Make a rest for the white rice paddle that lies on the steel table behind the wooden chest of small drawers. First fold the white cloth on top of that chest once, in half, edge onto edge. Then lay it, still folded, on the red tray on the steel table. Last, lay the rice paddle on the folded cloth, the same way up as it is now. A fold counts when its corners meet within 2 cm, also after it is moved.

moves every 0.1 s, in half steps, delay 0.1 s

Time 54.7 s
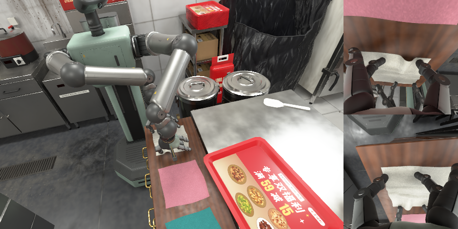C542 R464678421501600495598500519060t500462645i523603629m500540648r477603629e396579409 L477678385494596529402500482069t500544645i523406636m500458646r477407636e504571427

R496482501t500508499i500497503m500487498r500497503 L497480503t500506500i500491492m500494500
Rt500501500i500500501m500498499r500500501 Lt500509500i500496497m500491500
Rt500502500m500497499 Lt500511500i500496496m500489500
Rt500497500m500503500 Li500497497
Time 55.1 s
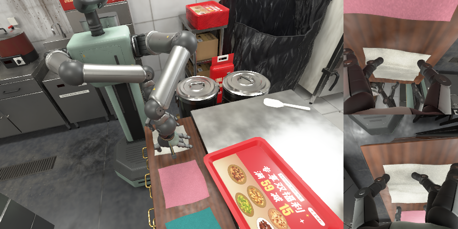C542 R464676421501600495598500519051t500465645i523602630m500534646r477602630e396577409 L477675386494596529402500482084t500551645i523400631m500449647r477398630e504570427

Ri500501499r500501499
R496492501500496500500t500502500i500501499m500498500r500501499 L501494504499496498500t500494500m500504500
R491474499500482500500t500507500m500494500 L511476507497482497500t500489500m500508500
R487462494499470498500t500511500m500490500 L519462510493470498500t500487500m500511500
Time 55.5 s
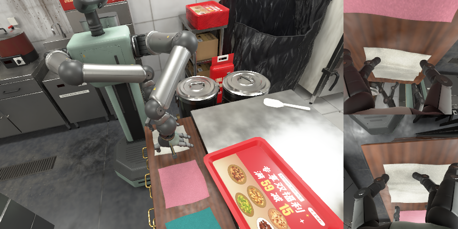C542 R463673420501600495597500524049t500466645i523601631m500533646r477601631e395576409 L478674386494596528403501476083t500550645i523397629m500449647r477398630e506569429

R486466492497466499500t500508500m500492500 L520464514493464498500m500512500
R486474492498464501500t500509498i500500499m500486497r500500499 L521474516493464498500t500495500m500512500
R488482490498464501500t500501500i500502498m500499500r500502498 L521482516494464496500t500497500m500512500
R488490490500464500500t500503501m500499501 L519488516494464496500t500496499m500512500
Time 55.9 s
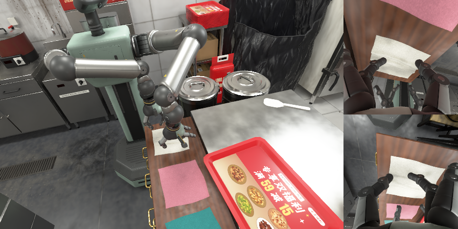C542 R461668418503600494587500549028t500475644i523599632m500521645r477599632e391570407 L483668389489597520413500450062t500542645i523397629m500463647r477398630e517567438

R489494487500464500500t500507499i500503498m500490498r500503498e486482497 L518494519494466496500t500493499m500512500
R489498487499466498500t500499500i500503497m500501500r500503497 L516498520494466496500t500491500m500512500
R491498488499466498500t500501500m500501501 L516498520494464496500t500489500m500505500e527504533
R493498486499464498500t500499501i500502498r500502498 L514498520496464495500t500488500m500505500
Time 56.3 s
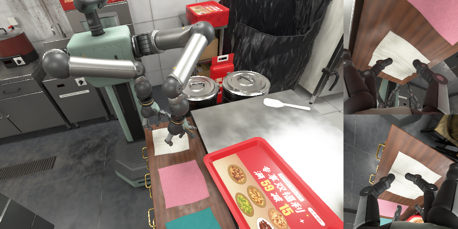C542 R459667415506600495570499571026t500476644i523601630m500520646r477601630e387567406 L488667392487598512430500429041t500534645i523397629m500476647r477398630e525568447

R493500486498464501500m500502501 L512498521496466495500t500494500m500502500
R493500486498466501500 L512500521496466495500t500492498i500503502m500516495r500501501
R494500485499466498500 L512500521495466493500t500499500i500500501m500501500r500500499
R496502484499466498500 L508500521497466492500t500496500
